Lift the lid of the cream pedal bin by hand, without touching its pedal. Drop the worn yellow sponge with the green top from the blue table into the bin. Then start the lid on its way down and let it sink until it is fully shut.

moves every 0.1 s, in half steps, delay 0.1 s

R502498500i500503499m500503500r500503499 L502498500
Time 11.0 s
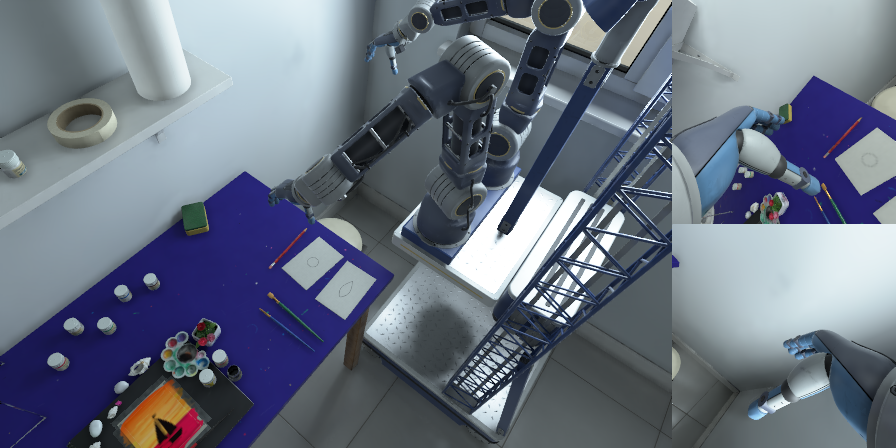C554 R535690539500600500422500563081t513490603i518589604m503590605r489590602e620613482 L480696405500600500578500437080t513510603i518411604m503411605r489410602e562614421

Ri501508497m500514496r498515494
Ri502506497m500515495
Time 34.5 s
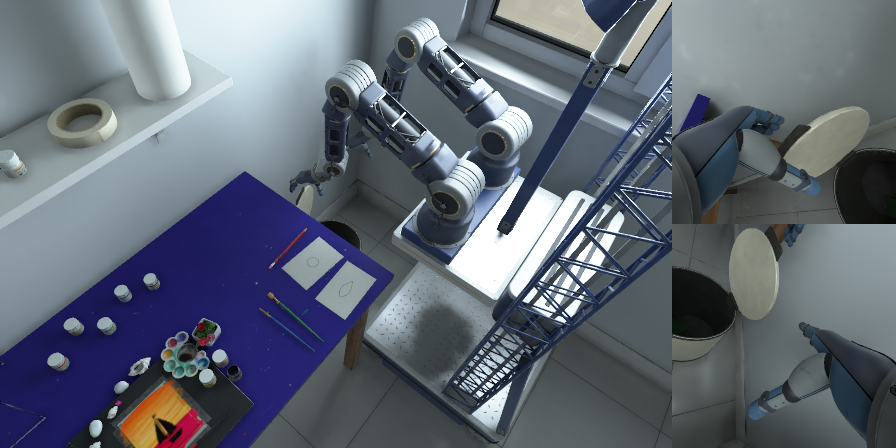C554 R525797550507600501401507490081t513489603i523622579m504629586r485622582e559670540 L479794501501600499595499468080t513511603i517411604m503411605r490410602e510668477

L541520487
L554506481
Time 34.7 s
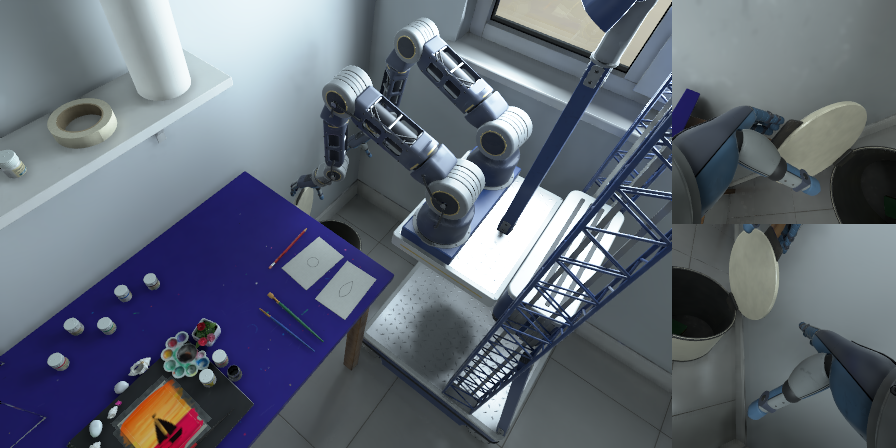C554 R525797550507600501401507490081t513489603i523623579m504629586r485622582e559670540 L482797500500600499595499468080t513511603i517411604m503411605r490410602e509670478

L562500478
L564500478e500504504
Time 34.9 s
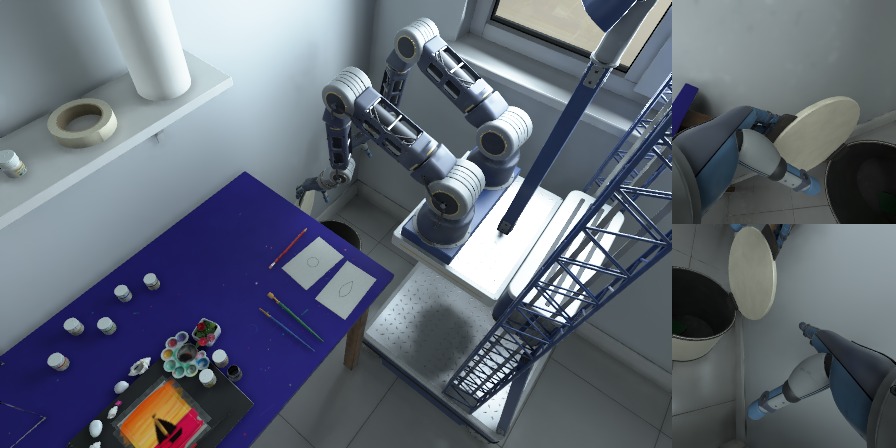C554 R525797550507600501401507490081t513489603i523623579m504629586r485622582e559670540 L488798498500600500595500468080t513511603i517411604m503411605r490410602e510670479

L564504478i501500500
L562510478
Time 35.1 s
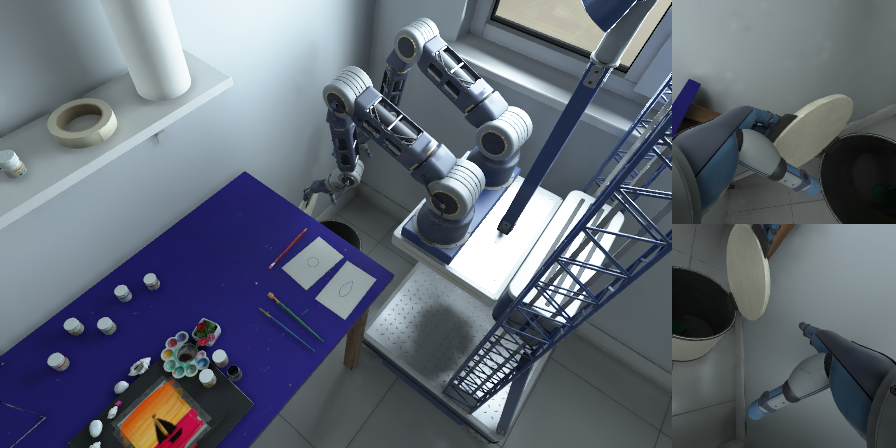C554 R525797550507600501401507490081t513489603i523623579m504629586r485622582e559670540 L495798495500600500595500468080t513511603i517411604m503411605r490410602e509671479

L556502483
L548486484
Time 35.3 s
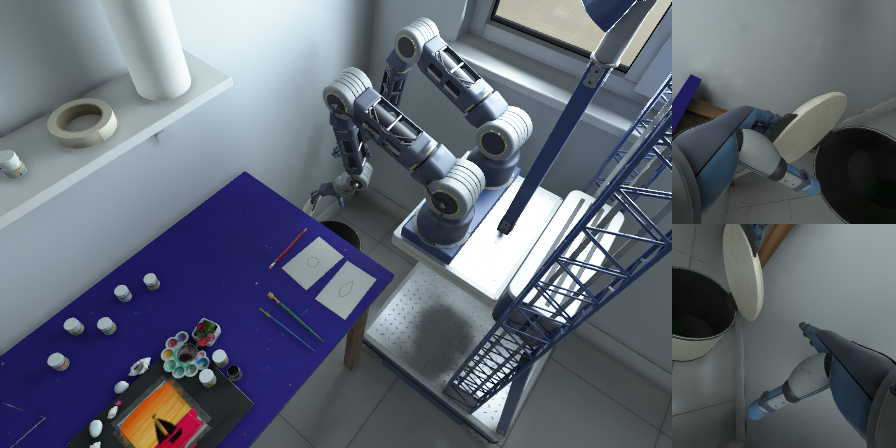C554 R525797550507600501401507490081t513489603i523623579m504629586r485622582e559670540 L502799493500600500595499468080t513511603i518411604m503411605r490410602e510673481

L535456488
L521430493
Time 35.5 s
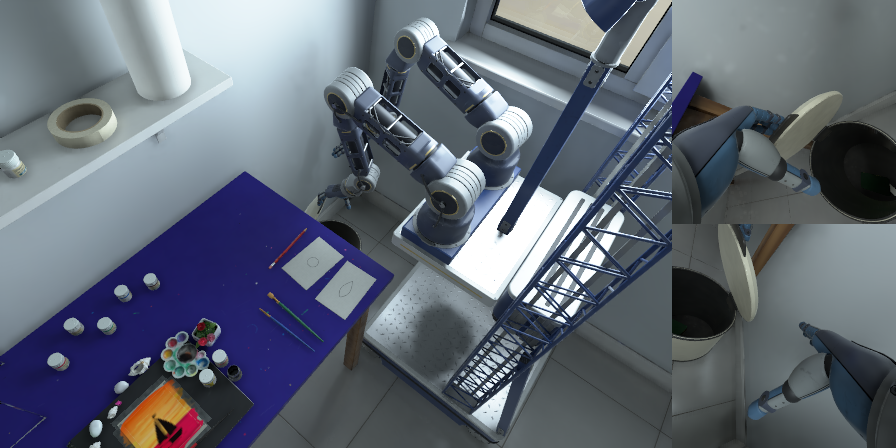C554 R525797550507600501401507490081t513489603i523623579m504629586r485622582e559670540 L506797491500600500595499468080t513511603i518411604m503411605r490410602e512669481

L514414496
L511412495
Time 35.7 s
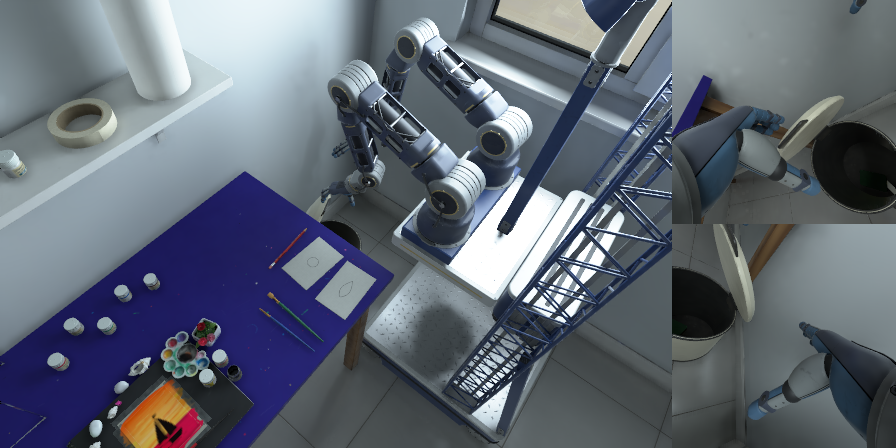C554 R525797550507600501401507490081t513489603i523623579m504629586r485622582e559670540 L508788491500600500595500468080t513511603i518411604m503411605r490410602e516660479

L507430495
L506452497
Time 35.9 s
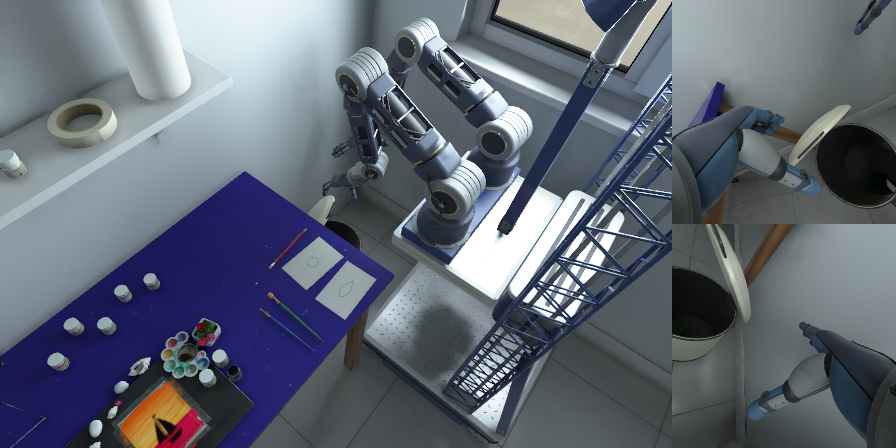C554 R525797550507600501401508490081t513489603i523623579m504629586r485622582e559670540 L509779491500600500595500468080t513511603i518411604m503411605r490410602e521651476

L504474500
hold
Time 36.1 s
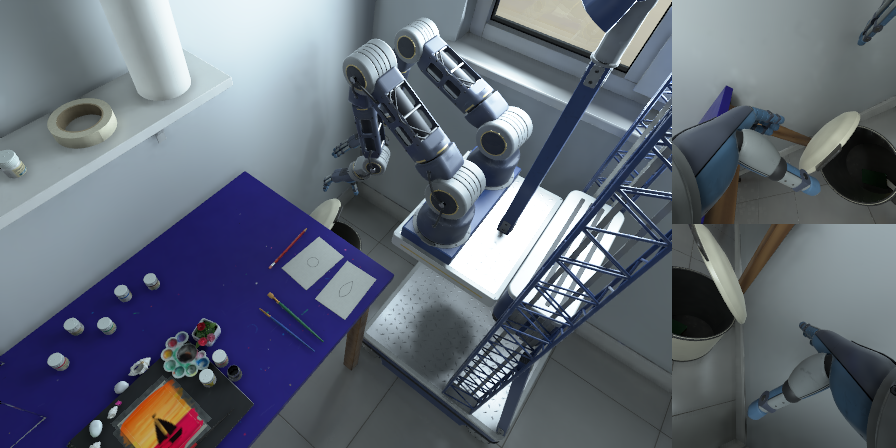C554 R525797550507600501401507490081t513489603i523623579m504629586r485622582e559670540 L510775491500600500595499468080t513511603i518411604m503411605r490410602e523648475

hold
hold
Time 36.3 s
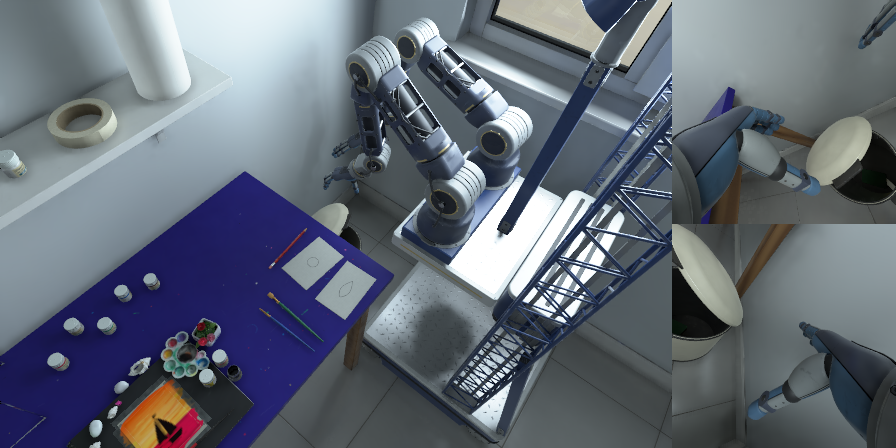C554 R525797550507600501401507490081t513489603i523623579m504629586r485622582e559670540 L510774491500600500595499468080t513511603i518411604m503411605r490410602e523648475

hold
hold
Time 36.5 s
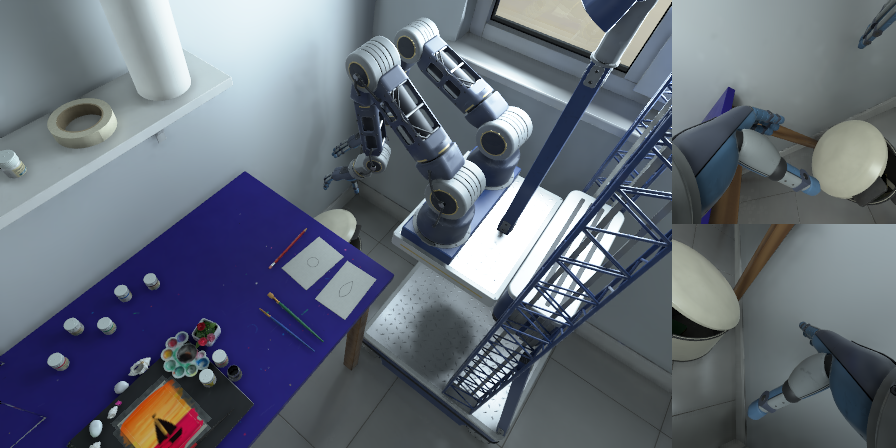C554 R525797550507600501401507490081t513489603i523623579m504629586r485622582e559670540 L510775491500600500595499468080t513511603i518411604m503411605r490410602e523648475

hold
hold
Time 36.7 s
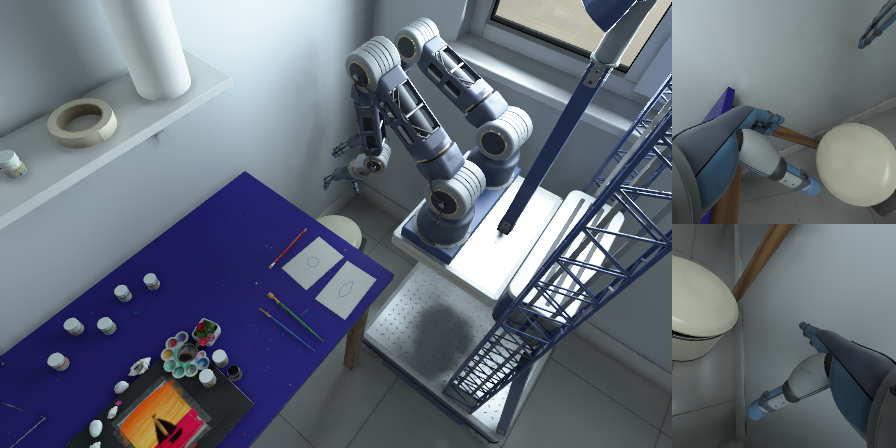C554 R525797550507600501401507490081t513489603i523623579m504629586r485622582e559670540 L510775491500600499595499468080t513511603i518411604m503411605r490410602e523648475

hold
hold
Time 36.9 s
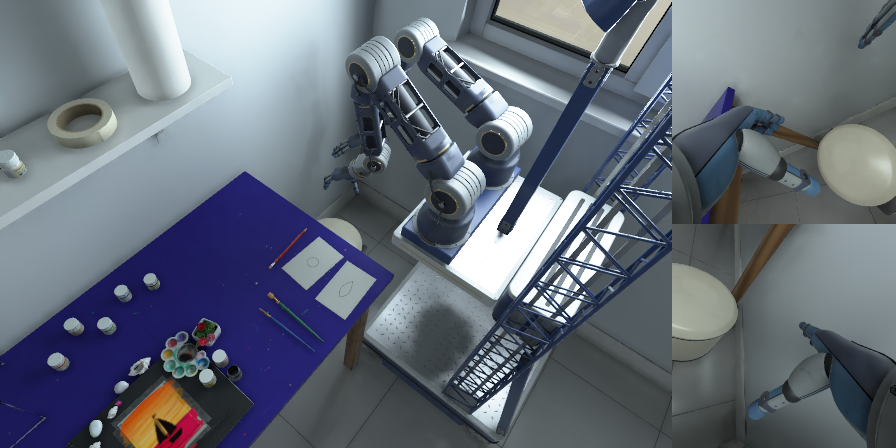C554 R525797550507600501401507490081t513489603i523623579m504629586r485622582e559670540 L510775491500600500595499468080t513511603i518411604m503411605r490410602e523648475

hold
hold
